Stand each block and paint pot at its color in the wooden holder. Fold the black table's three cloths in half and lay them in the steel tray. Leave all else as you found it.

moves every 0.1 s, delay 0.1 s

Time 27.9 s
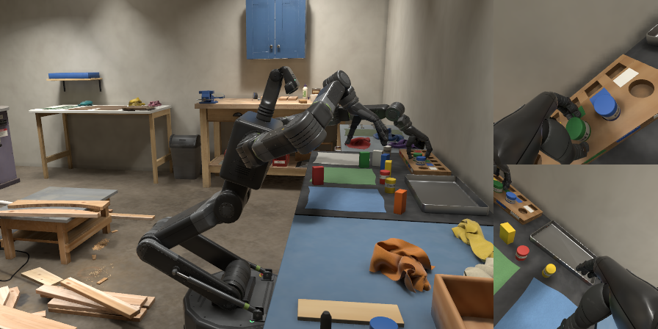C513 R600569601500600500599500484096t515488623i521606624m504606625r487607622l472604602e539550541 L685604698502600501403501524051t515486624i524421626m506421626r490458560l478460554e596563749

Lr500502504l500501504
Ll501501504
L499497500r500500502
L499495500r500500502
L499489500r500499501l500500501
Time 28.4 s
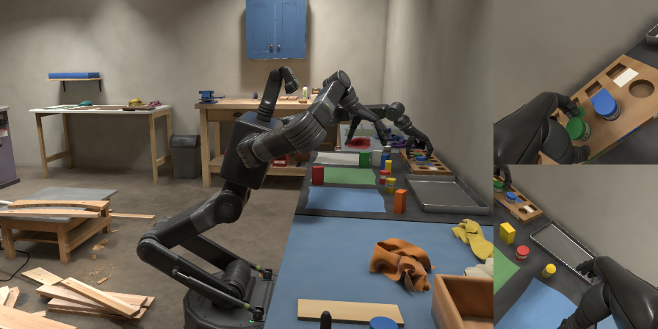C513 R600569601500600500599500484096t515488623i521606624m504606625r487607622l472604602e539550541 L685604698502600501403501524054t515488624i524418626m506419625r490461565l479461559e596562748

L499481500r500499501
L499474500
L498472500
L498477500
L499486501
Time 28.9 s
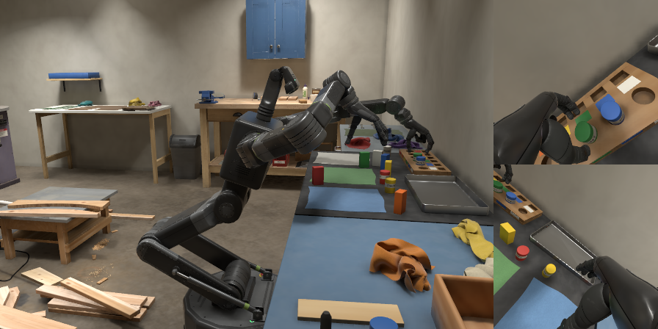C513 R600569601500600500599500484096t515488623i521606624m504606625r487607622l472604602e539550541 L685596698502600501403501524054t515488624i524418626m506419625r490460566l478461560e596559747

hold
hold
L499499500
L498498501
L497496506
L495494513t500501500i500499500m500498500
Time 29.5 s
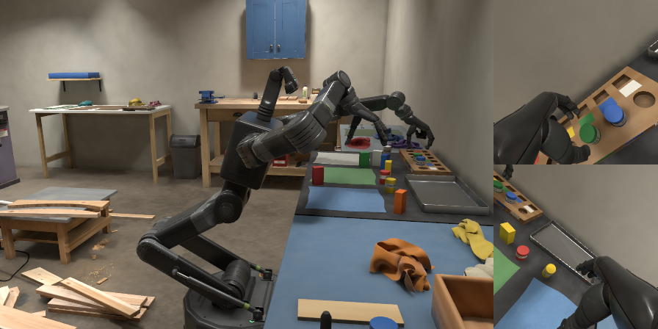C513 R600569601500600500599500484096t515488623i521606624m504606625r487607622l472604602e539550541 L685593698502600501403501524054t515488624i524418626m506419625r490460566l478461560e596558746

L493491525499500501500
L491490534i500499500e490497522
L489491542499500501500
L487495544t500501500i500499500
L487498546
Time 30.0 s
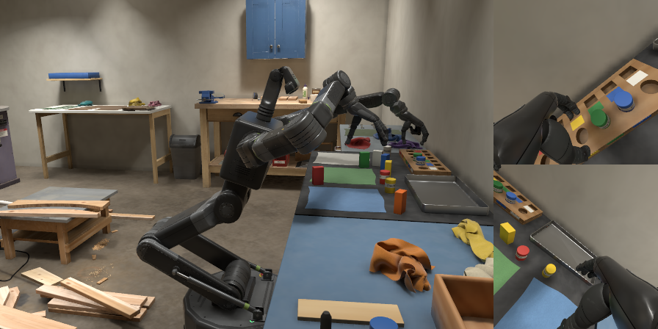C513 R600569601500600500599500484096t515488623i521606624m504606625r487607622l472604602e539550541 L682590709501600501403501524057t515489624i524417626m506417625r490460566l478461560e592557755

L488499546m500499500
L488500546
L488500546t501501500i500499500e482503525
L488500546e481504524
L487499546t500501500
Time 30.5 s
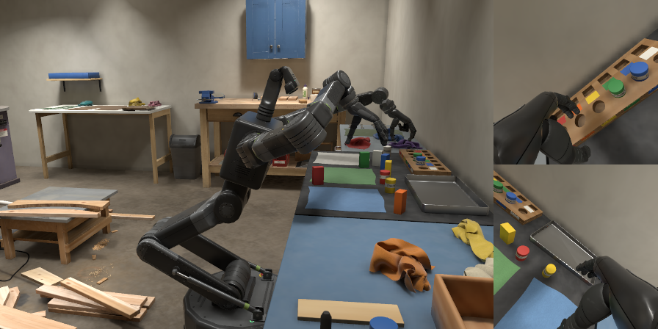C513 R600569601500600500599500484096t515488623i521606624m504606625r487607622l472604602e539550541 L676590733500600500403500524059t515490624i524416626m506416625r490460566l478461560e581560772

L487502545
L488504544
L491514536
L493526526
L496535513
